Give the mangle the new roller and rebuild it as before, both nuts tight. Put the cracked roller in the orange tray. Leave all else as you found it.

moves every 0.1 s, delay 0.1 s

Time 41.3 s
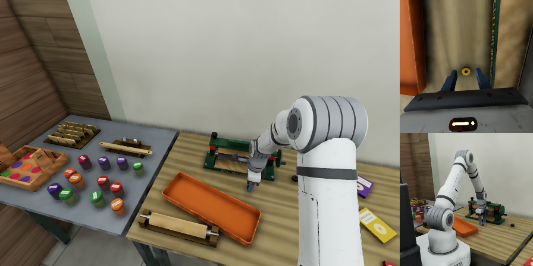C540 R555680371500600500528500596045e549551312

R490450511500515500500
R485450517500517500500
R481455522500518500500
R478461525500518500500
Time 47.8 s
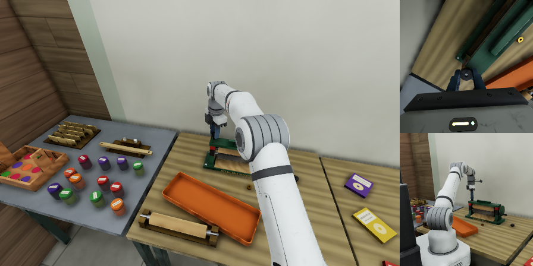C540 R517643417500600500555500417028e530570326

R499500500499437500500
R500500500499441500500
R500501499499461500500
hold
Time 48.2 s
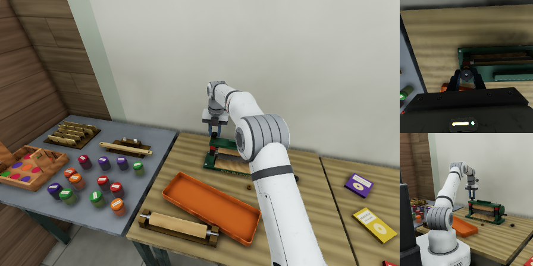C540 R517643417500600500599500486028e530570326

hold
hold
R500501499500500500511
hold
hold
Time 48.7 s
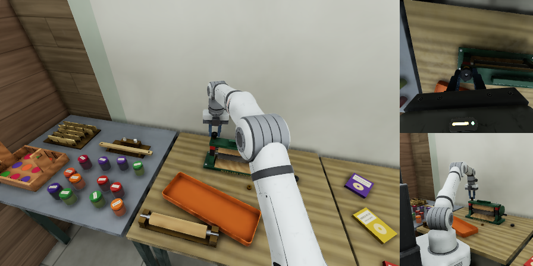C540 R517643417500600501600500492028e530570326

hold
hold
hold
R500500500500513500500
R500500500500537500500
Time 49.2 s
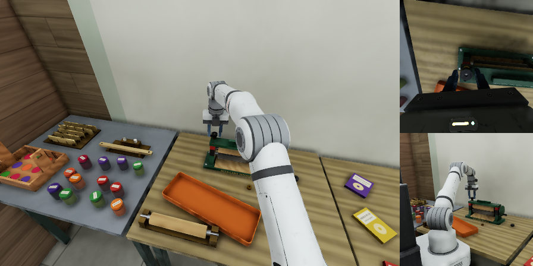C540 R517643417500600500600500492039e530570326

R500501500500556500500
R500501500500563500500
R500501500500563500500
R500501500500563500500
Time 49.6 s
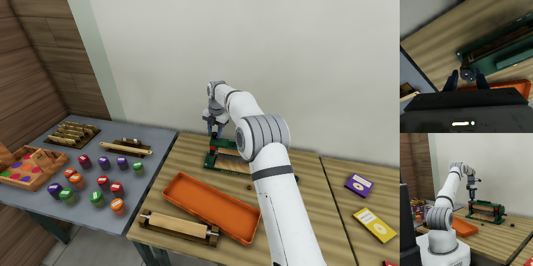C540 R517643417500600500573500432039e530570326

R500501500500563499500
R500501499500564499500
R499501499500563500500
R500501500500563500500
